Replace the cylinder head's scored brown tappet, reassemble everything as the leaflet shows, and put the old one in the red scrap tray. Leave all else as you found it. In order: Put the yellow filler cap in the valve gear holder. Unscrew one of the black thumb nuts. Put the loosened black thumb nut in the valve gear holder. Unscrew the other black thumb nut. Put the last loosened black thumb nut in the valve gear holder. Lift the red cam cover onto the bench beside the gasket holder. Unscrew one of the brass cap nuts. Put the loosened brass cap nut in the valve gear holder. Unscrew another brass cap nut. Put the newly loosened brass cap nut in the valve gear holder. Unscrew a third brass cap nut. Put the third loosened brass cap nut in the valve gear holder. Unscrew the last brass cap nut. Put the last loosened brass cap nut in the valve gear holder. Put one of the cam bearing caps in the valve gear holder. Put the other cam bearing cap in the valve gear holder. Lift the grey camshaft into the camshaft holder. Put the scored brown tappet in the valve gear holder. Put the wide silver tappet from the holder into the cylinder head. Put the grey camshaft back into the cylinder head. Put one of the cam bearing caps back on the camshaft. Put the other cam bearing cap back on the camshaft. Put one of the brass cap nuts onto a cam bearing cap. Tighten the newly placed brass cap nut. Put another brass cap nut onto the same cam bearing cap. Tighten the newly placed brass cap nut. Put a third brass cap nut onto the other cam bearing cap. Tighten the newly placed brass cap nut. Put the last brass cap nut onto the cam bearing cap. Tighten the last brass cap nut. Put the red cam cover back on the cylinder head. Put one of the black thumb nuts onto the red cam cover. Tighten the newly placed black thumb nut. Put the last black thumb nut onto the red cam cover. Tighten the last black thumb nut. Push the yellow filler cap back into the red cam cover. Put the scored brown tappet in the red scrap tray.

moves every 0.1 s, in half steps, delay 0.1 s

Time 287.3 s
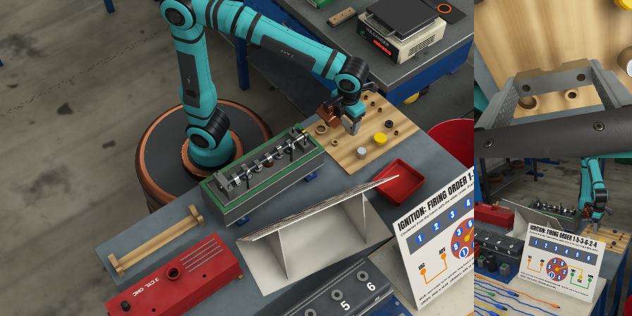C554 R557875543500600500556500417079

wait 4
R498498499
hold
hold
hold
R497510501
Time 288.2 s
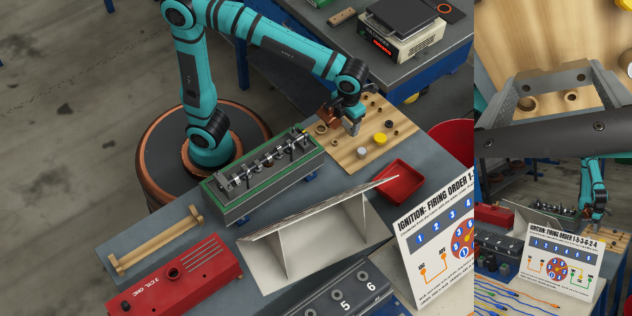C554 R557875543500600500556500417079

R497524501
R497534501
R497534501
R497526501
R499518502
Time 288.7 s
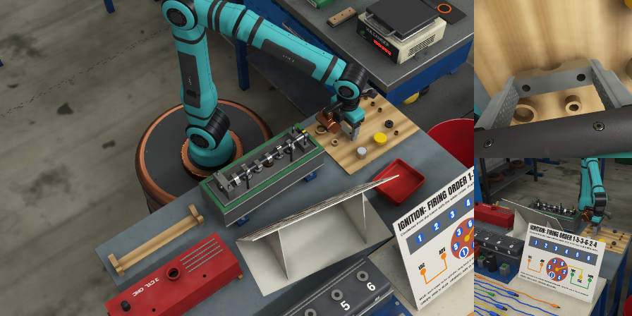C554 R557881543500600500556500417079

hold
R499504502
hold
hold
R497498501
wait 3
R499498502500500500514
R499498502500500500512
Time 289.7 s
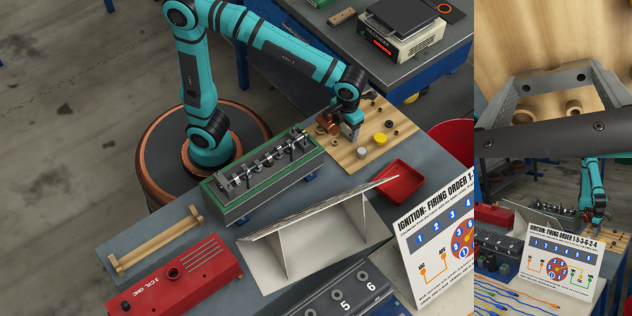C554 R557883543500600500556500417079

hold
hold
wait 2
R498480499
R496458499
R492426497
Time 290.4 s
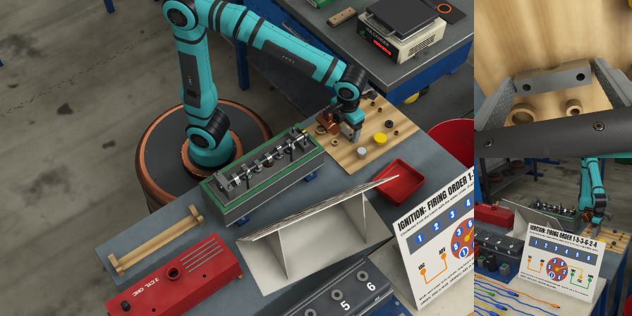C554 R557880543500600500556500417091

R486400493
R471388483
R454386471
R435396461
R424404451
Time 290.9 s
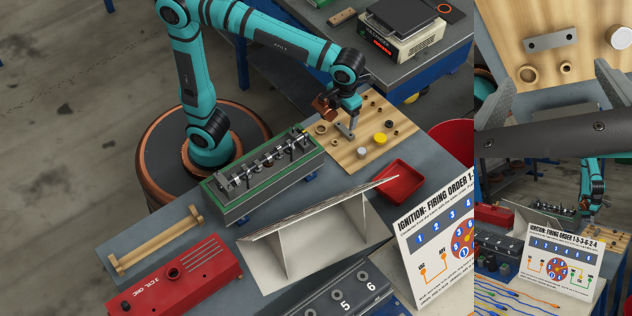C554 R550857538500600500556500417091

R413416446
R410426441500502500503
R402434438
R400440434
R398446434
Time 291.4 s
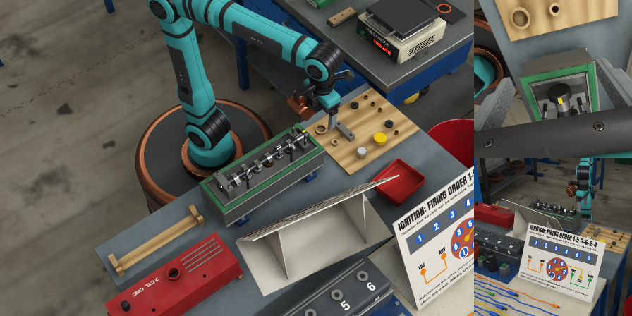C554 R531841526501600501556500417094

R396452433
R394458432
R392464431
R392470431
R391474429
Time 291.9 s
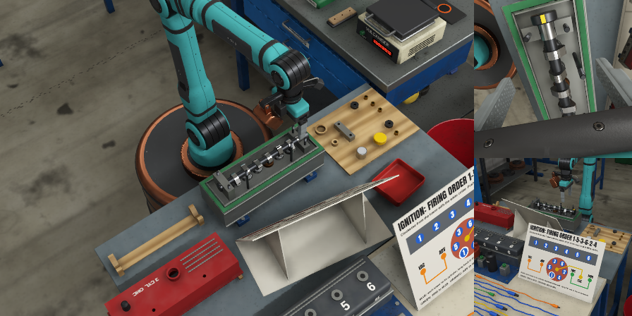C554 R508831510501600501556500417094

R388480430
R388486430
R389494428
R389502428
R389514428
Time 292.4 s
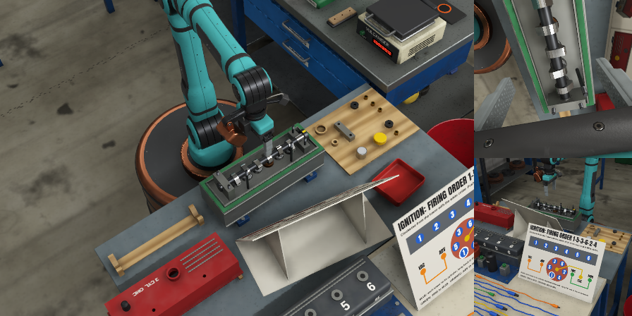C554 R483828494501600501556500417094

R392528431
R404548438
R421564449
R447568467
R471562483
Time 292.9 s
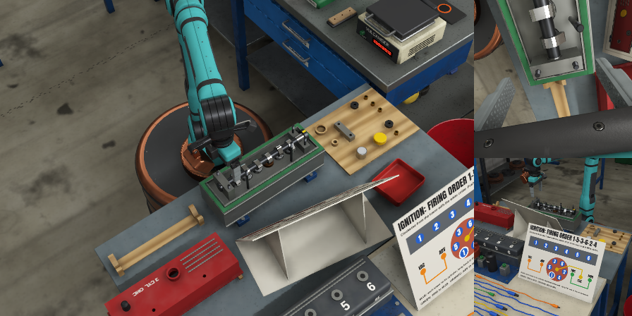C554 R462837480501600501556500417094

R489540495
hold
hold
hold
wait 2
R501498503
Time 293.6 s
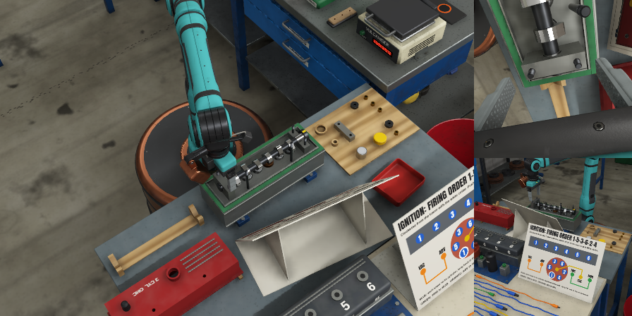C554 R460844479500600501556500417094

R502500504
hold
R501498503
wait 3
R499512502
R500526500497498501500
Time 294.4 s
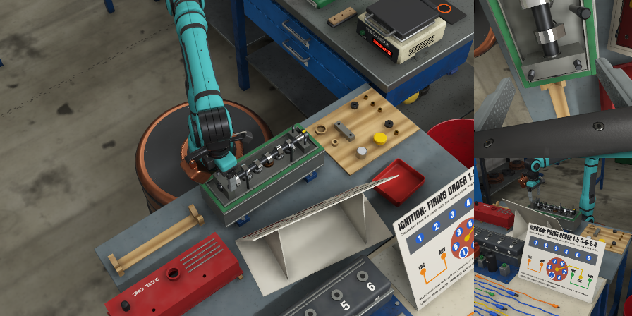C554 R460844479500600501556500417094

R500538500
R501540503
R501530503500500500500
R501518503
R499506502
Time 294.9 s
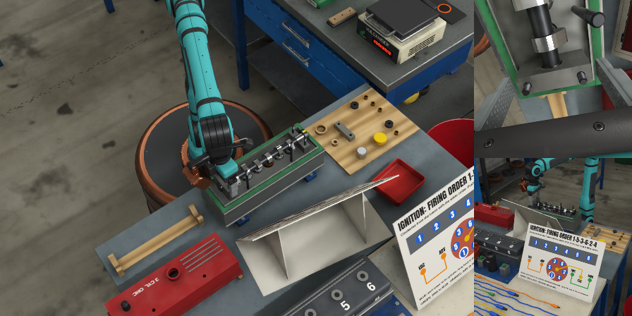C554 R460852479500600500556500417094

hold
hold
R501498503500500500460
R501498503500500500460
R501498503500500500460
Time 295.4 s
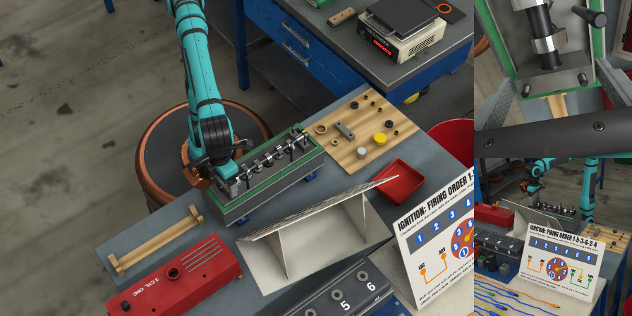C554 R460853479500600500556500417082

R499498502500500500490
R499498502500500500490
R499498502500500500490
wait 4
R501482503
R501464503
R501446503
R501438503
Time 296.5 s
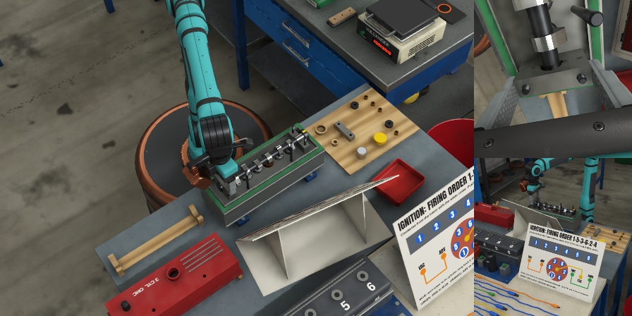C554 R460849479500600500556500417079

R507428507
R519422515
R545422533
R570430550
R590448563
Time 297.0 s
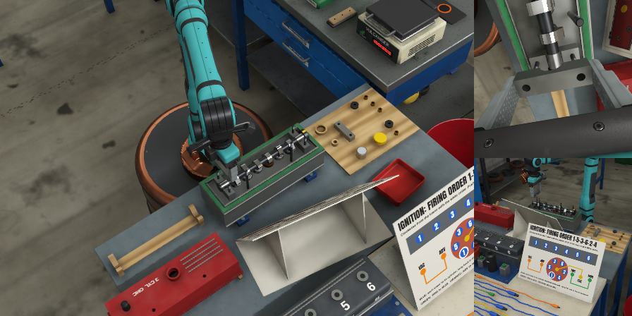C554 R464835481500600500556500417079

R598464569
R603480572
R606490572
R608498573
R608504573
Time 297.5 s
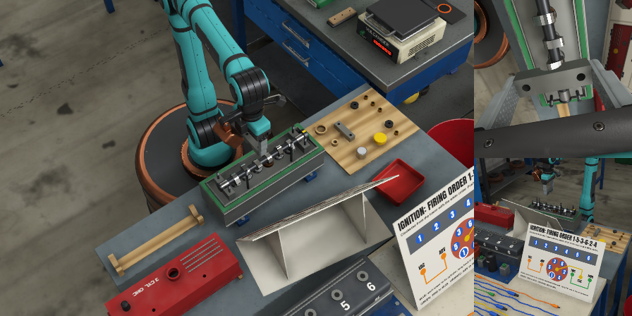C554 R488827497499600499556500417079

R605510574
R605516574
R605522574
R606526572
R604530571
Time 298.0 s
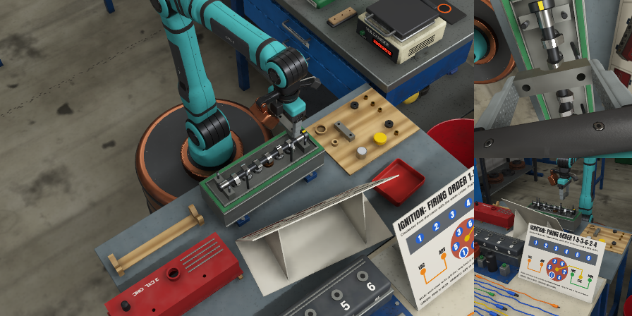C554 R510830512499600499556500417079

R603534570
R600538570
R598542569
R597548568
R596554565
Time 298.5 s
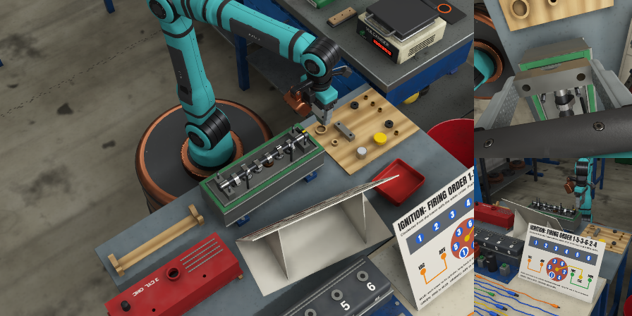C554 R533838527499600499556500417079

R594562564
R591568562
R584576557
R578584553
R563594545
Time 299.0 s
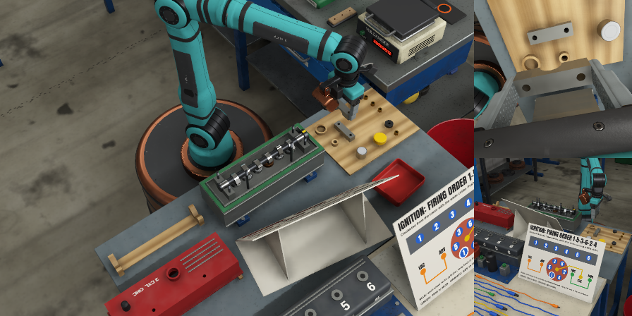C554 R554852541499600499556500417079

R550600537
R530588523
R514568512
R502538504
hold
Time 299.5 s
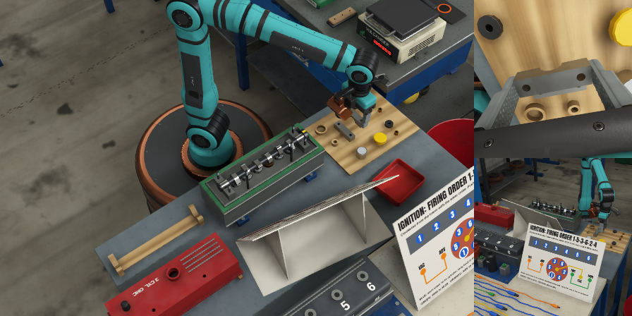C554 R565872548499600500556500417079

hold
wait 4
R496496499
hold
hold
hold
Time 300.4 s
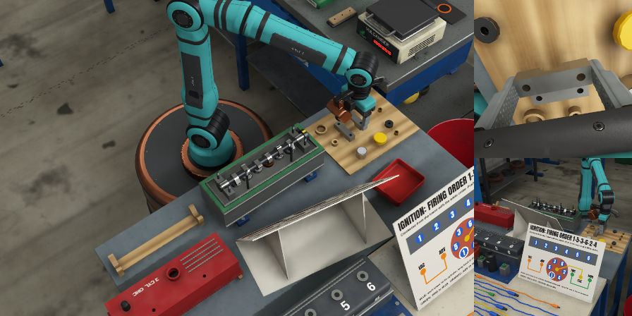C554 R565874548500600500556500417079

R497512501
R498524499
R498534499
R497534501
R497528501
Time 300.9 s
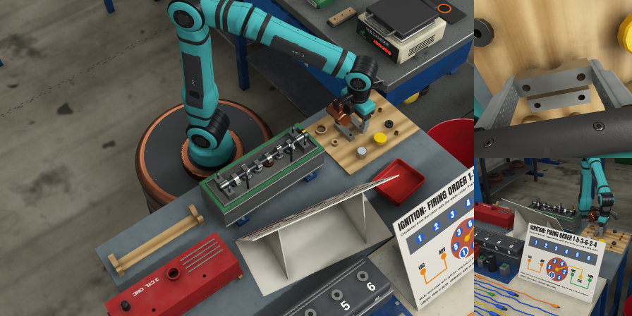C554 R565879548500600500556500417079

R497518501
R497508501
hold
hold
hold
R497498501500500500500
